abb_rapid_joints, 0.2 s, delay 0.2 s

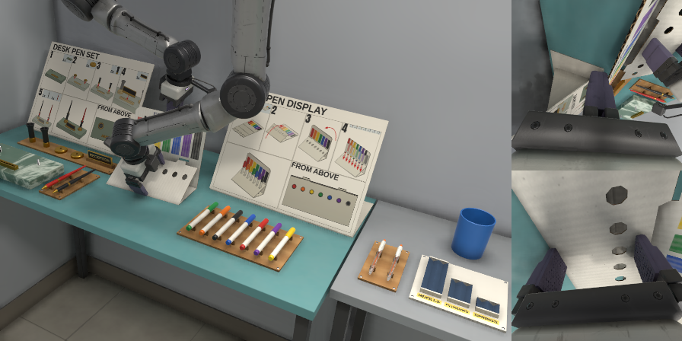R joints 3 6 -91 73 -29 -76 22, 149 24 41, 52 -10 -85, 83 -17 53, 93. L joints 49 8 -114 100 34 -90 9, 272 -6 189, 21 20 -96, -97 20 -17, 0. Torso joints 622. Base. Camera -965 -429 689, 88 13 -46, 18 -98 7
T_ROB_R: MoveAbsJ [3.0,6.3,-91.4,73.0,-29.3,-76.2,22.2], vmax, fine, tool0;
T_ROB_R: g_MoveTo 93.1;
T_ROB_L: MoveAbsJ [48.8,7.9,-114.2,100.4,34.4,-89.8,9.4], vmax, fine, tool0;
T_ROB_L: g_MoveTo 0.0;
Set_torso [622.2];
Set_base [0.0,0.0,0.0];

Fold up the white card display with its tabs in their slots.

T_ROB_R: MoveAbsJ [2.9,5.9,-91.8,71.3,-31.0,-75.8,23.6], vmax, fine, tool0;
T_ROB_R: g_MoveTo 94.0;
T_ROB_L: MoveAbsJ [47.9,8.3,-116.1,105.4,33.1,-93.1,13.6], vmax, fine, tool0;
